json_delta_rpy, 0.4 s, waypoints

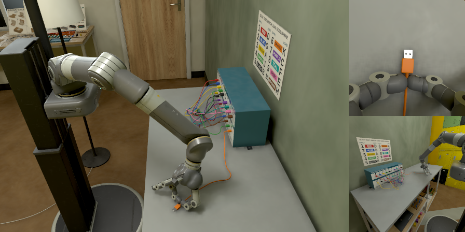R 505 -427 6, -29 -20 -94, -68 73 5, 0, tips 0 -11 158, 30 122 159, 0 9 161, -30 122 159. Base. Camera 477 -1133 893, 3 83 -55, 100 -7 -5

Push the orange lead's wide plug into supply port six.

{"arm": {"position": {"x": -0.7, "y": 0.9, "z": 15.8}, "rotation": {"roll": -0.6, "pitch": -0.2, "yaw": 0.0}, "thumb": {"thumb_x": 0.0, "thumb_y": 11.8, "thumb_z": -7.1}, "index": {"index_x": 0.0, "index_y": -12.0, "index_z": 9.6}, "middle": {"middle_x": 0.0, "middle_y": -20.4, "middle_z": -13.2}, "ring": {"ring_x": 0.0, "ring_y": -11.3, "ring_z": 9.1}}, "base": {"forward": 0.2, "left": 0.0, "turn_left": 0.0}}
